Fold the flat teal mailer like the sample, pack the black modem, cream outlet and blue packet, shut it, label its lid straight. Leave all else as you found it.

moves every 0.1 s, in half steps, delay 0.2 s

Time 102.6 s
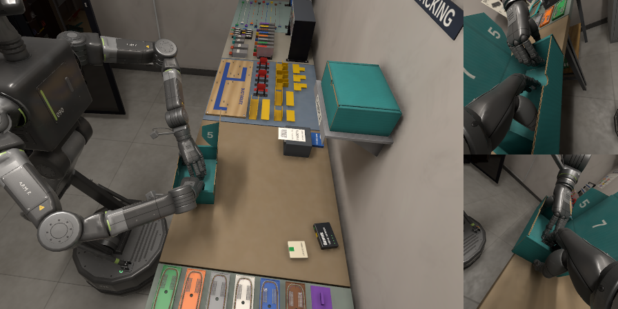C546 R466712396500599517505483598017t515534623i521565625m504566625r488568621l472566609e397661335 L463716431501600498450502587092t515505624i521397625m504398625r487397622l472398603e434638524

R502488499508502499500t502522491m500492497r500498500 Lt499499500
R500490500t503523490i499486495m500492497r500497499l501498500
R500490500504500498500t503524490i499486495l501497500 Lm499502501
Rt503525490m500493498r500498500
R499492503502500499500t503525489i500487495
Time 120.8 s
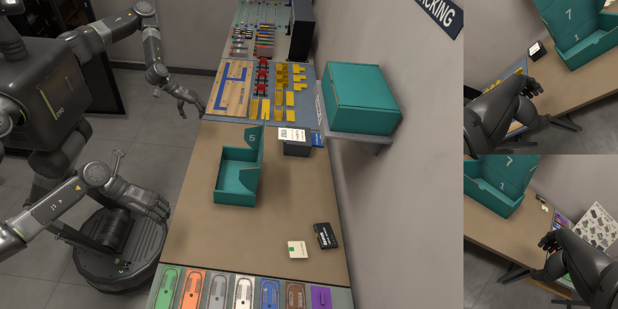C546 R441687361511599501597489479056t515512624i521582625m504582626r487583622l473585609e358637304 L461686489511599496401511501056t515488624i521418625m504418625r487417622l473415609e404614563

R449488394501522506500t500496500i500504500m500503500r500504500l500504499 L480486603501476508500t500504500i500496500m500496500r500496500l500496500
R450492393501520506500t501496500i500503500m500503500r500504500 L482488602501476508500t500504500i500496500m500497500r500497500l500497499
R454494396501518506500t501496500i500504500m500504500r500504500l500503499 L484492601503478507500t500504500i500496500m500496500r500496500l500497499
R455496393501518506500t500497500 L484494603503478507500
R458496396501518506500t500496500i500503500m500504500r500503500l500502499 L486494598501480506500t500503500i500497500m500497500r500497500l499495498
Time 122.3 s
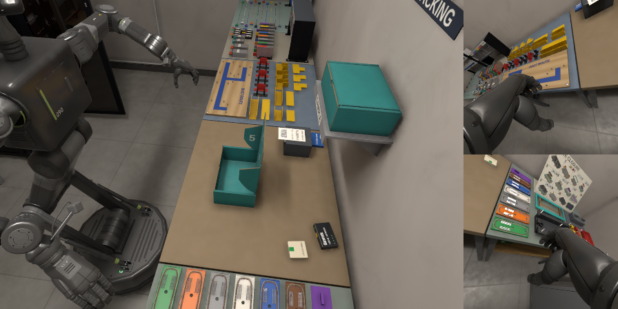C546 R418684311500600500586500449076t515501624i521592626m504593626r487593622l473594607e326605305 L451681537500600500406500465075t515499624i521408626m504408625r487408622l473409608e365623576

hold
hold
hold
L502500499 B500500499
B503504492
B510511480
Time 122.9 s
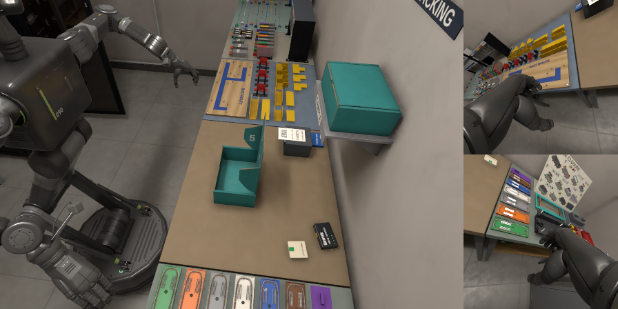C546 R418684311500600500586500449076t515501624i521592626m504593626r487593622l473594607e326606305 L451681537500600500406500465075t515499624i521408626m504408625r487408622l473409608e365623576

B517518466
B524524453
B530530442
R505498502 B534534434
B536536429
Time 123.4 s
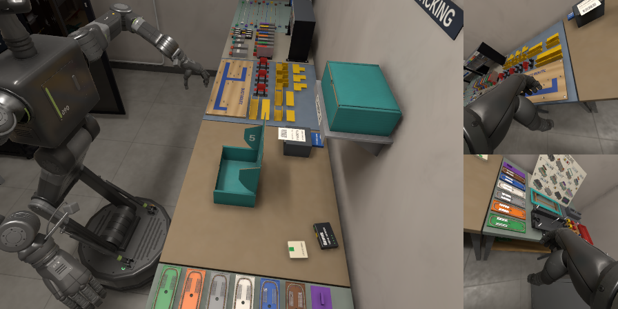C546 R412684311500600500579500439076t515501624i521592626m504593626r487593622l473594607e319606318 L472681531500600500403500476075t515499624i521408626m504408625r487408622l473409608e397623581

B536535428
B537535428
B534533433
B530530441
B525525450
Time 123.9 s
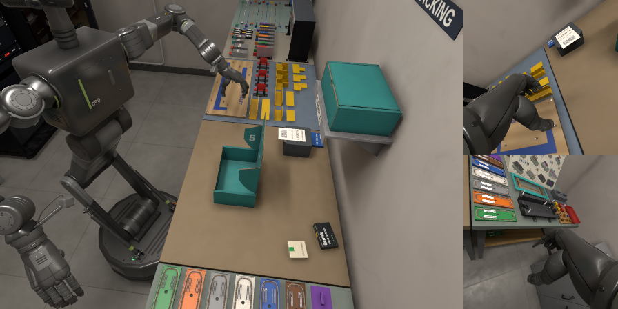C546 R399684315500600500560500420076t515501624i521592626m504593626r487593622l473594607e311606347 L516682511500600500400500503075t515499624i521408626m504408625r487408622l473409608e456623579

B518518463
B512512476
hold
hold
hold
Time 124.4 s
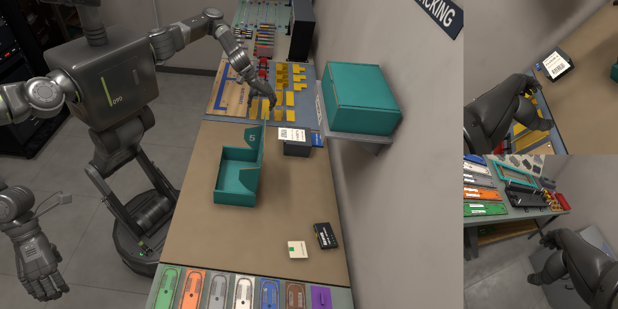C546 R393684317500600500548500412076t515501624i521592626m504593626r487593622l473594607e310606360 L537682494499600500402499518075t515499624i521408626m504408625r487408622l473409608e483623572

hold
hold
hold
hold
hold
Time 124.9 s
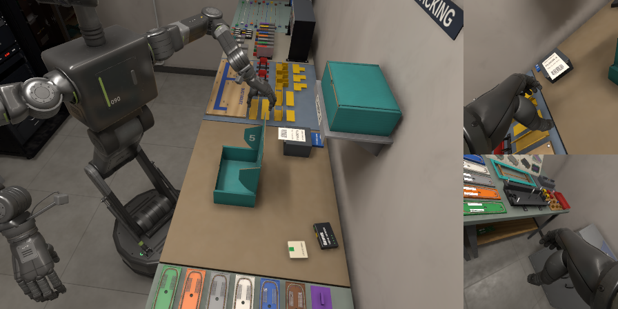C546 R392684317500600500548500412076t515501624i521592626m504593626r487593622l473594607e310606359 L536681495500600500402500518075t515499624i521408626m504408625r487408622l473409608e482623572

hold
L534500494i500499500m500499500r500499500
L569502489t500501500m500498500r500498500l499496499
L598508485i500499500
L606512484t500502500i500498500m500498500r500498500l500497499
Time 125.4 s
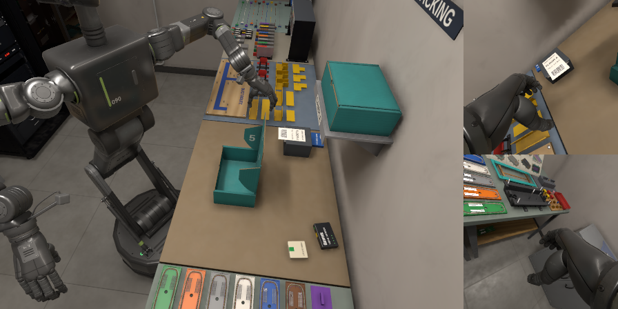C546 R392684317501600500548500412076t515501624i521592626m504593626r487593622l473594607e310606359 L540682494500600500402500518076t515499624i521407626m504408625r487407622l473409608e486621570

L609516485
L606518484t500502500l500499499
L605522484
L605524484i500499499m500499500r500499500l500498499e552488429
L603532485i500499499e549494424
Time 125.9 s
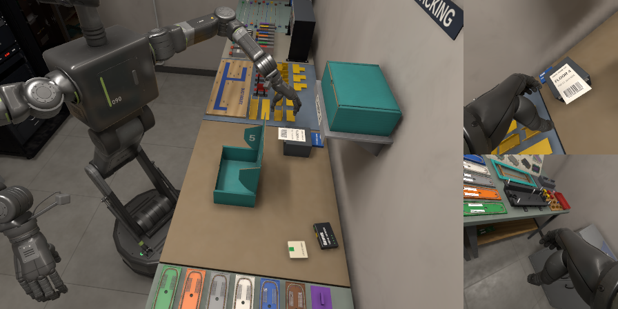C546 R392684317500600500548500412076t515501624i521592626m504593626r487593622l473594607e310606359 L567686491499600500402499518081t515501624i521406626m504406625r487405622l473406607e500618556

L599542487499502498500t500501500i500498500m500498500r500498500e549504419
L595554488e545516414
L589556489l499497499
L572552490501500497500
L554544494
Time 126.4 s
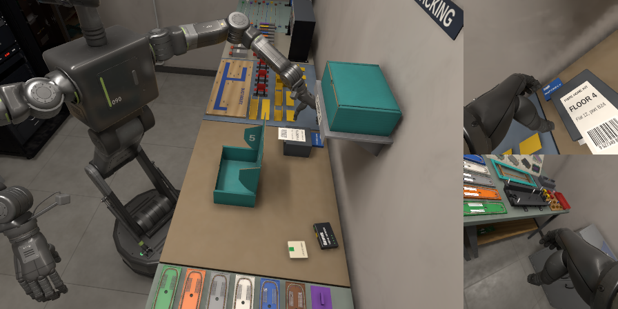C546 R392684317500600500548500412076t515501624i521592626m504593626r487593622l473594607e310606360 L593696487499600500402499519084t514503624i521403625m504404625r487403622l473405607e512620535

L529526496
L509510500
hold
hold
hold
